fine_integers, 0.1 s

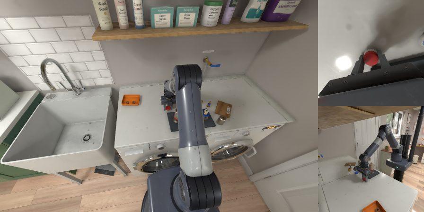R 605 -30 14, 0 0 -100, -4 -100 0, 40. Camera 19 140 722, 66 -11 -75, -17 -99 0
60493,-3026,1433,31401,-645,-2,4008

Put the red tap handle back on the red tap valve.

60115,-3167,3195,31417,-643,-1,2933
